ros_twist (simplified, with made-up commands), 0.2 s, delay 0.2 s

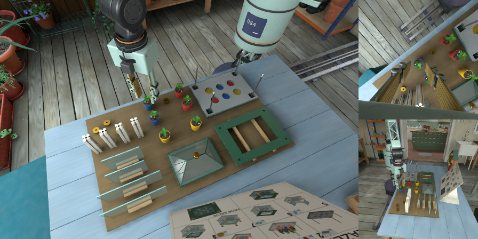R 940 -50 108, 0 0 -100, -34 94 0, 56. Base. Camera 1188 348 680, -38 -34 -86, -66 75 -1

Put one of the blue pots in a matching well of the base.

twist: {linear: {x: 0.000, y: -0.001, z: -0.060}, angular: {x: -0.02, y: 0.00, z: 0.00}}
gripper: {position: 0.056}
cmd_vel: {linear: {x: 0.000, y: 0.000}, angular: {z: 0.00}}
